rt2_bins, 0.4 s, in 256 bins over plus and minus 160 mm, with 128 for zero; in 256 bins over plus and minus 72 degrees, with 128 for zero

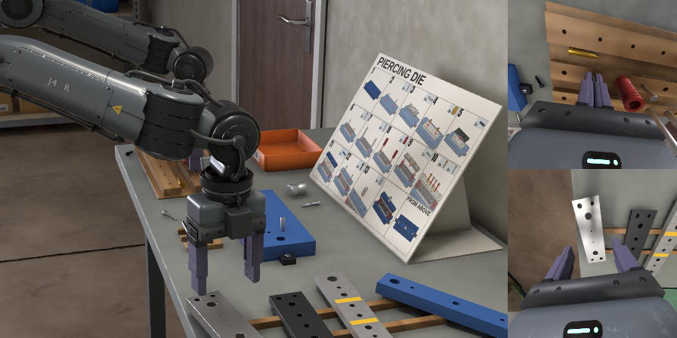R 185 -323 95, -1 0 -100, 98 19 -1, 70. L 279 268 41, 0 0 -100, 0 100 0, 6. Base. Camera -58 -1219 605, 28 89 -35, 96 -29 1

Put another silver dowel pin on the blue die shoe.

0 128 128 128 128 128 128 65 129 124 145 128 128 128 254 128 128 128
